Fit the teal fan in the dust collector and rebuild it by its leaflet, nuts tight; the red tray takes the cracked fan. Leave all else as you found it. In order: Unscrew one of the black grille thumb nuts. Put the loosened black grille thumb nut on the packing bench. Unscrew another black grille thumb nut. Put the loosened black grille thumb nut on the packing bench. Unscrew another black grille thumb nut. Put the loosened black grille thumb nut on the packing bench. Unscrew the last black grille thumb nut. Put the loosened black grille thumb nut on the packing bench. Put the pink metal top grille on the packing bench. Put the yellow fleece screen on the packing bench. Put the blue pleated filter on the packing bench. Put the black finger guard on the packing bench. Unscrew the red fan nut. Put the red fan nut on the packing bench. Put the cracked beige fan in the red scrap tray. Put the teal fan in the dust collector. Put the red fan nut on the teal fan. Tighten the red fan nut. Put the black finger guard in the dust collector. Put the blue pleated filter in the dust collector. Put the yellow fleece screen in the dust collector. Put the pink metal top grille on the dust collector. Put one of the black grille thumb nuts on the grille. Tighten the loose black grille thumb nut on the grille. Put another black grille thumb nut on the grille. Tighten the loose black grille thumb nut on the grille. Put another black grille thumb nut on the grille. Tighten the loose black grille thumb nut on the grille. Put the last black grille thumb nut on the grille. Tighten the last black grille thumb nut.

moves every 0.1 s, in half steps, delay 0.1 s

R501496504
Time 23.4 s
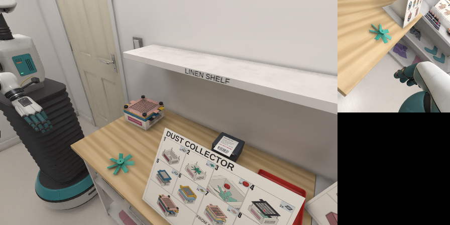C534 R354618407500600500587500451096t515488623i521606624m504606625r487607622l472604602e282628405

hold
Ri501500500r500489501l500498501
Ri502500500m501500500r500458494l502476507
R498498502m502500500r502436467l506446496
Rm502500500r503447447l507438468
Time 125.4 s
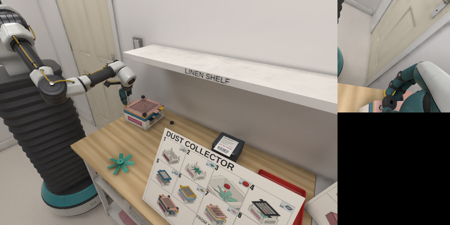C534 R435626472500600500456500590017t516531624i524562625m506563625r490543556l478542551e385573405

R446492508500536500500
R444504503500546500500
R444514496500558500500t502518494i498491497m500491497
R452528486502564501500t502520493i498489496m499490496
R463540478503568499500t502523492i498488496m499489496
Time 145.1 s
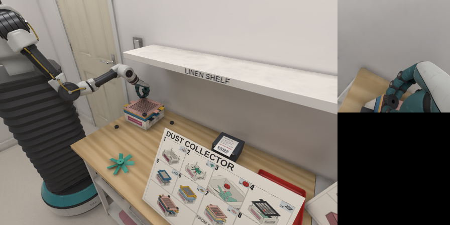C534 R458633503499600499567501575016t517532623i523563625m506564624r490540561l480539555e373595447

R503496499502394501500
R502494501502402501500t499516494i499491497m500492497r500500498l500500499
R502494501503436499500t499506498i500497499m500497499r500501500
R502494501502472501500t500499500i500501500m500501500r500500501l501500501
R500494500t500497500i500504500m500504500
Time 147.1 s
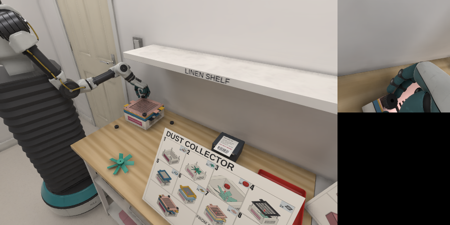C534 R458633503500600501600501495026t515526625i524568626m506567626r490540566l479539559e365598460

R499496504498570499500t500502499m500498499
R497496501496522499500t500508497i499495498m500494497r500500498l500500499
R496496499498462499500t501517494i499492497m500490495r500500497l501500497
R494496498500414500500
R497494497500388500500t501514496i499493498r500500497
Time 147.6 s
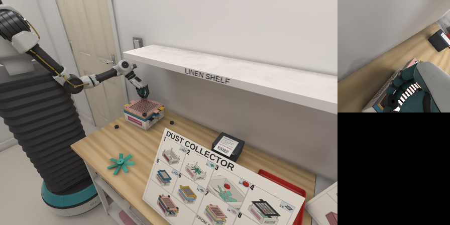C534 R458633504500600500597500474017t516532623i524564624m506565625r490540564l479539557e366595470

R497494497500384500500t501516495i499492498m499490496r500500497l501501497
R498494499500384500500t500518494i498490498m499489496
R498494499500386500500t500520493i498489497m499488496r500500497
R500494500500390500500m500488495r500501497l500500498
R500496500502392501500t500521492i498488496m500488495l500500498
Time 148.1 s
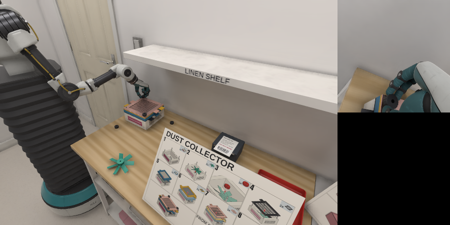C534 R458633503500600499574501567016t517533623i524564625m505564625r490540560l479540554e371596448

R500496500502392501500r500501497
R500496500502394501500
R500494500502418501500t499511497i499494499m500494498r500500499
R499494502502456501500t499500500i501500500m501500500r500500501l500500501
R497494501502506501500t500498500i500502500m500502500
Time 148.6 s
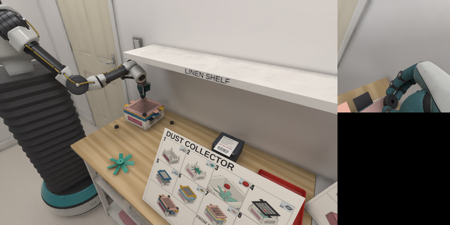C534 R458633503501600500504500600016t517532624i523563625m506563625r490541557l479540552e388586445

R497496501500558500500t500496500i500504500m500505500r500500501
R496496500500592500500i500505500
R495496502500604500500i500503500
R495496502500606500500t499498500m500502500r500500502l500500502
R497498503501610498500t499497500i500501500l500499504
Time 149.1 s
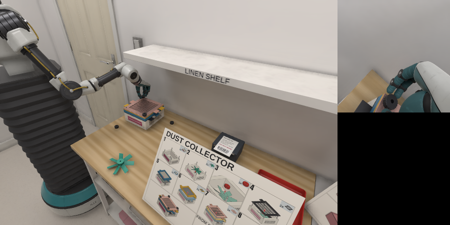C534 R458633503500600500558500582026t517527624i524568625m506569625r490541558l479540553e378592443

R497498503499612497500i500501500
R499498504498614499500t499498500r500500502l500499504
R499498504498616499500t499504500i500496500m500495500r500499506l500500503
R499496504498616499500t499504500
R499496504498606499500i500496500
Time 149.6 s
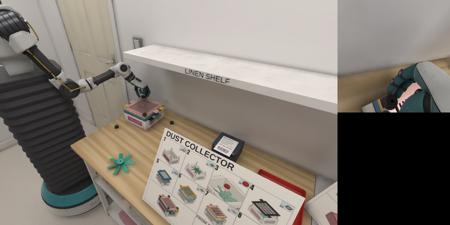C534 R458633503500600501600500495026t515526624i524567625m506567625r491540564l478539559e365598461

R499496504498570499500t500503500i500496500
R497496501498524499500i500501500m500500499
R496498499497462501500t500499500i499500500m500499499
R495498496497414501500t501507498i499496499m500494498r500500498l501500499
R495496496500390500500t501517495i499491498m500490497r500500497l501500497
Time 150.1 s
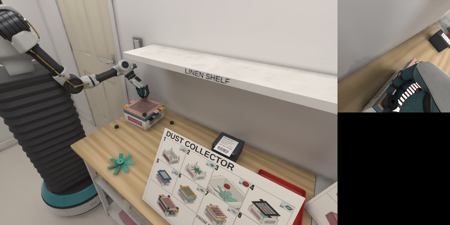C534 R458633504500600500597500475021t515529624i523565625m506566625r491540566l478539559e366595470

R496496499500384500500t502523492i499487496m500488496
R498496499500384500500r500500497
R499496502500386500500t501521492i498486495m500488495r500500497l501501498
R499496502502390501500i498487496l501501498
R499494502502392501500r499500497l500501498
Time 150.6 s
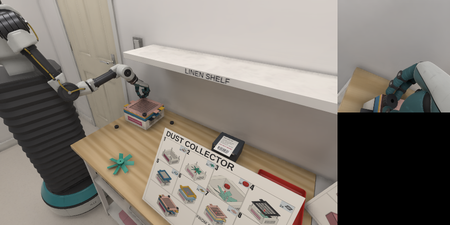C534 R458633503500600499574501567016t516532623i524563625m506563624r491540562l479540556e371596449

R498494499502392501500r499500497l500500498
R499496502502396501500
R497494501502418501500t500511497i499494498m500494498r500500499
R497494501502456501500t500501500i499500500m500501500r501500502l500500501
R497496501502508501500t500498500i500502500m500503500
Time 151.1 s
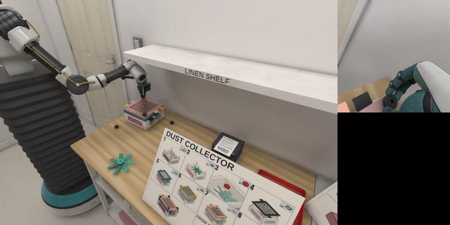C534 R458633503501600500500500600017t516531624i524563625m506563625r490540559l479540553e388586445

R496496500500560500500t500497500i500504500m500505500
R494496500500592500500t500497500i500505500m500505500
R495496502500604500500t500497500m500503500
R497496503501606498500t500497500r499500501l500500502
R497498503501610498500t499497500i500501500m500501500r499500502
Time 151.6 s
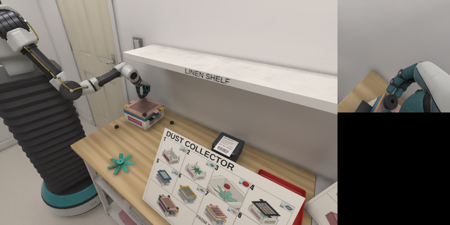C534 R458633503499600500558500582027t516527624i524569625m506569625r491540561l479540554e378592443

R497498503498612499500
R499498504498614499500m500501501r500500502l500500502
R499496504498616499500t500504500i500495500m500496501r500501504l500499503
R499496504499616497500
R499496504497608497500m500495500
